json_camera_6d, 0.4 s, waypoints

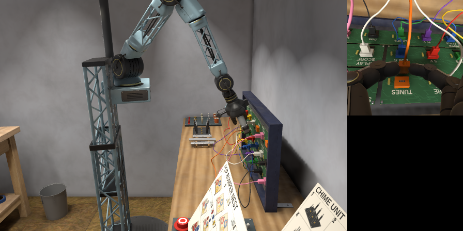R 362 74 1393, 45 84 30, 2 -34 94, 14, tips 0 -21 157, 30 121 161, 0 16 159, -30 121 160. Base. Camera 753, -5 -96 -28
{"arm": {"position": [0.362, 0.074, 1.393], "rotation": [-0.891, 0.421, 0.169, 0.016, -0.344, 0.939], "gripper": 0.014, "thumb": [0.000, -0.021, 0.157], "index": [0.030, 0.121, 0.161], "middle": [0.000, 0.016, 0.159], "ring": [-0.030, 0.121, 0.160]}, "base": [0.000, 0.000, 0.000]}

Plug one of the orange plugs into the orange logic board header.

{"arm": {"position": [0.365, 0.074, 1.393], "rotation": [-0.890, 0.423, 0.169, 0.016, -0.342, 0.939], "gripper": 0.000, "thumb": [0.000, -0.012, 0.152], "index": [0.030, 0.121, 0.161], "middle": [0.000, 0.002, 0.151], "ring": [-0.030, 0.121, 0.160]}, "base": [0.000, 0.000, 0.000]}
